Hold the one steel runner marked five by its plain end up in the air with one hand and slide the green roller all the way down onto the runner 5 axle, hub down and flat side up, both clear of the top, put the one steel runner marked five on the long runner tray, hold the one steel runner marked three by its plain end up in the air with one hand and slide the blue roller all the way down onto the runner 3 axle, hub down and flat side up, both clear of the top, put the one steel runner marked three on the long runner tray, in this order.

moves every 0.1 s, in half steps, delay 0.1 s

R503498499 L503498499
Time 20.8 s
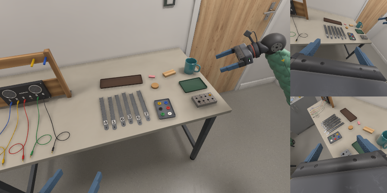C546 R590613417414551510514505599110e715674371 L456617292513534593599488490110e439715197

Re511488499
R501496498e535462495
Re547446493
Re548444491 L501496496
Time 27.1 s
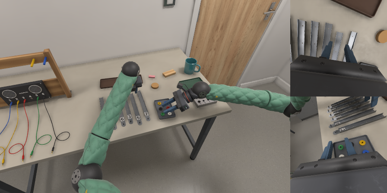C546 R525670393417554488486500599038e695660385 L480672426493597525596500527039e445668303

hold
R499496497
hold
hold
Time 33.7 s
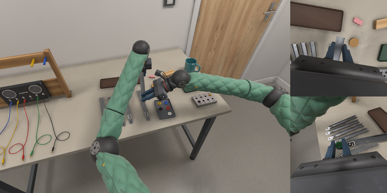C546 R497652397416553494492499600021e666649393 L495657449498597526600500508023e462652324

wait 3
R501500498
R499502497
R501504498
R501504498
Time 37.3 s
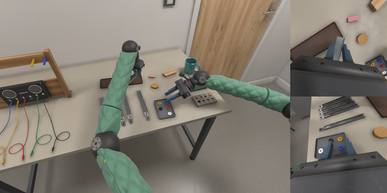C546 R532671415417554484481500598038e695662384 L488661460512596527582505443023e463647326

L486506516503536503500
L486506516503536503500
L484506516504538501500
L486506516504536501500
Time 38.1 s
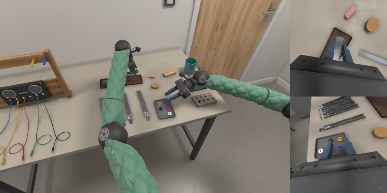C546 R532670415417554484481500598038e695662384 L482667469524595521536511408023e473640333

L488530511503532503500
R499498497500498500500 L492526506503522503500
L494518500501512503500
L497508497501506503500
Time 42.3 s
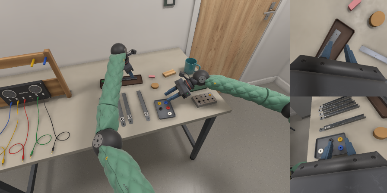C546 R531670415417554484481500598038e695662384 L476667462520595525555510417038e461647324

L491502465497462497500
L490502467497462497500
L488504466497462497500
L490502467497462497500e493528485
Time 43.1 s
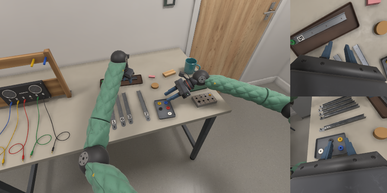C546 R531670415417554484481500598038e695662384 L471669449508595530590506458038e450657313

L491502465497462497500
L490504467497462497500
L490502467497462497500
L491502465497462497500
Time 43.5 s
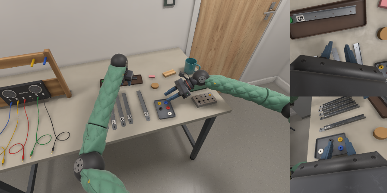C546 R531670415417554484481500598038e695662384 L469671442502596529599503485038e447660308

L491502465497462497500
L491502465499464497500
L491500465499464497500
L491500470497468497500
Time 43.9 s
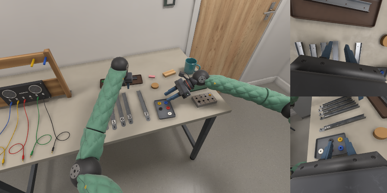C546 R531670415417554484481500598038e695662384 L467672435496596527599501512038e443662304

L493500478496476499500
L498500487498486499500
L501498492500494500500
L500498494500498500500
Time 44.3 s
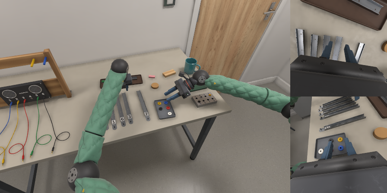C546 R531670415417554484481500598038e695662384 L466672432493597525596500527038e443663303

hold
L501496498
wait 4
L503498499
L504498499
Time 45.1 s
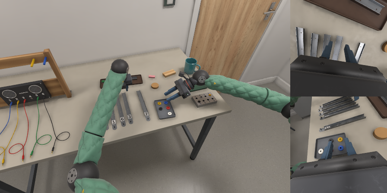C546 R531670415417554484481500598038e695662384 L466672431493597525596500527038e442663302

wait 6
L501496498
hold
R503498499
hold
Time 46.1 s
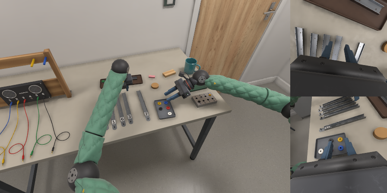C546 R531670415417554484481500598038e695662384 L466672431493597525596500527038e443663303

hold
R501496498
hold
R501498498500500500497 L500498500500500500496
R497512497 L498510506
R495526496 L496522511500498500500
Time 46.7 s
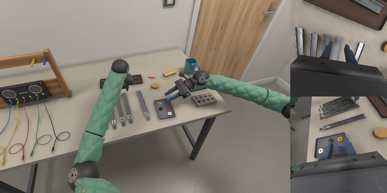C546 R531671415417554484480500598035e695663384 L466673432493597525596500527034e443663303

R495534496500502500497 L495536515e522522516
R497532497 L496538518
R499528496500500500497 L497536509
R499520496 L499524502
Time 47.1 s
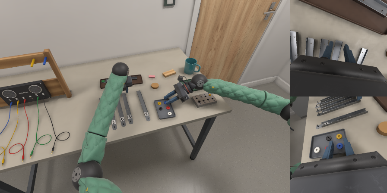C546 R530679414417554484481500598029e695666383 L465681435493597524596500528034e445667304

R499510497 L501512498
hold
L501496498
R501496498500500500497 L501496498500500500466
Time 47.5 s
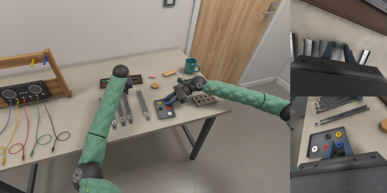C546 R530681414417554484481500598029e695667383 L465683435493597525596500528034e445668304

hold
R501498498500500500497
Re490500503
R501496498500500500497
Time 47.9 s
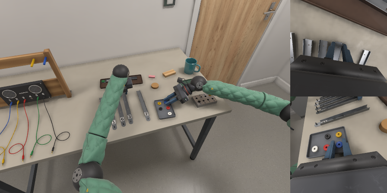C546 R530681414417554484481500598023e695667383 L465683435493597525596500528023e445668304

hold
hold
R501498498
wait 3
R501482498500500500490 L501482498
R499464497500500500490 L503464499
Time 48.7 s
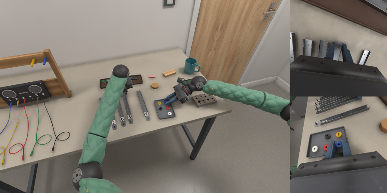C546 R530680414417554484481500598022e695666383 L465683435493597525596500528023e445667304

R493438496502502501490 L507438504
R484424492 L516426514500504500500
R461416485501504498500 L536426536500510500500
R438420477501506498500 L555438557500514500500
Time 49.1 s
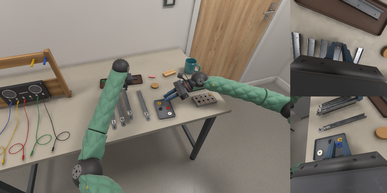C546 R528668414417554485482500598021e691659386 L467671438493597525597500526023e448660309

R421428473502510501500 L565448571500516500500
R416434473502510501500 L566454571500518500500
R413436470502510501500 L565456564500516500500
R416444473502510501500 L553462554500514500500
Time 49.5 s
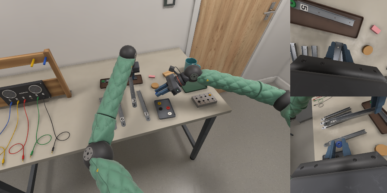C546 R513655409417554490487499599021e680652390 L479662451496597525599500516023e458652320

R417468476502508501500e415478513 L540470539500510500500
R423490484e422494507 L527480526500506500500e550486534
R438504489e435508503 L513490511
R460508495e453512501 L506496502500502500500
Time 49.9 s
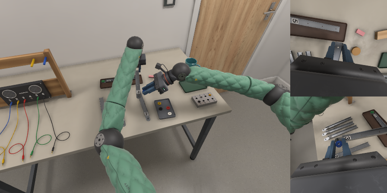C546 R495649405416554494492499600021e662646393 L488656461498597525600499508023e468646330

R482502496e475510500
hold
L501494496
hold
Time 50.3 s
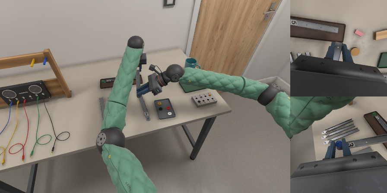C546 R491650405416554494492498600021e660645393 L488657461498597525600500507023e468646329

hold
hold
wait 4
R501502498499500497500
R500506500499500496500
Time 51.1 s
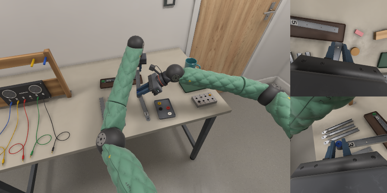C546 R491650404416554494492499600021e660646393 L488656461498597525600500508023e468646329

R499508497
R499506497
hold
R501500498
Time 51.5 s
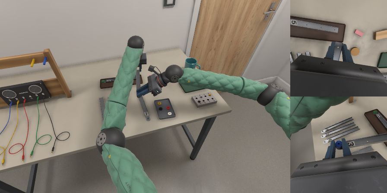C546 R491652405417556494492499600021e659646393 L488656461498597525600500508023e468646329

R501500496
hold
R501498498
R501498498
R503500499
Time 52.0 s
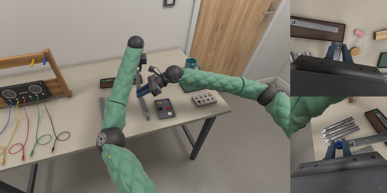C546 R491653405417556494492499600021e659646393 L488656461498597525600500508023e468646329

hold
hold
R501498498
R499500497
hold
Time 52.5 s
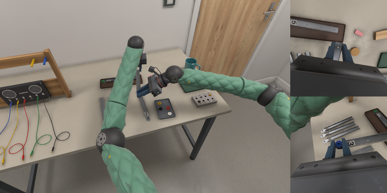C546 R491653405417556494492499600021e659646393 L488657461498597526600500508023e468646329

R501500498
hold
hold
R501498498
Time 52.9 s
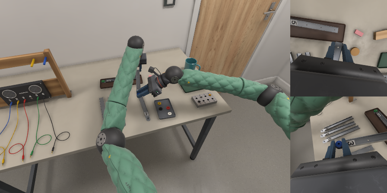C546 R491654405417556494492499600021e659647393 L488657461498597526600500508023e468646329

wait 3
R501500498502502501500
R501502498
R501504498
R501502498
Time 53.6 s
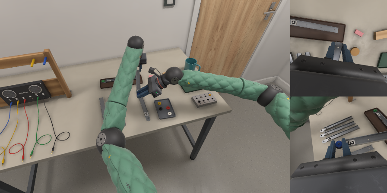C546 R491655405417555495493498600021e660647393 L488656461498597526600500507023e468646329

R501502498
R501502498503500499500
hold
hold
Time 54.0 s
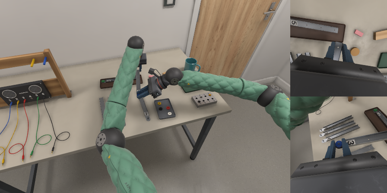C546 R491655405417556495493498600021e660647393 L488657461498597526600500507023e468646329

hold
hold
hold
R501498498500500500510
R501498498500500500504
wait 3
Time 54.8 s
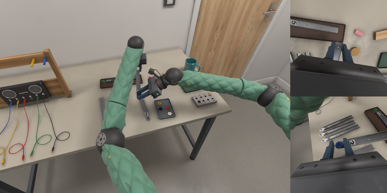C546 R491656405417556495493498600025e660647393 L488657461498597526600500508023e468646329

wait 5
R509484499500500500503
R522472499500500500512
R546460501
R567458502500500500512
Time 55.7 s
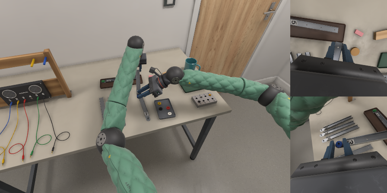C546 R494652405417556495493498600037e664645393 L488657461498597525600500508023e468646329

R587456504 L503498499499508502500
R598460504500498500508 L502500501500516500500
R594466505e576498488 L503502503500526500500
R581470504500500500504e563498488 L501504503500532500500
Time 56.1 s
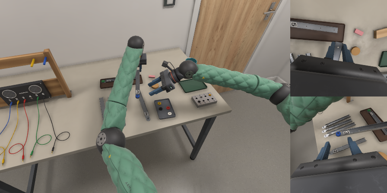C546 R509645406417556495493497600056e676644392 L489657461499597525600500502023e468646329

R559476501e546500490 L503506503500536500500
R539486498e528508493 L501508503498536499500
R517492499e505510498 L501506503498536499500
R505496498e496506501 L501504503500536500500
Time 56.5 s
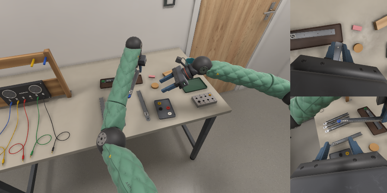C546 R523641407417556496493497600060e689642390 L489659462506597524597500474023e469645330

L501506503500536500500
L503504503500536500500
R499496497 L504504501500536500500
L504506501500536500500
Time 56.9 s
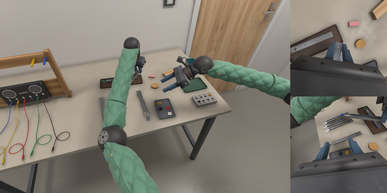C546 R523641407417556495493498600060e689642390 L490661464513597522586500450023e470644331

L502506501499536502500
L501504503499536502500
L501506503499536502500
L502506501498536499500
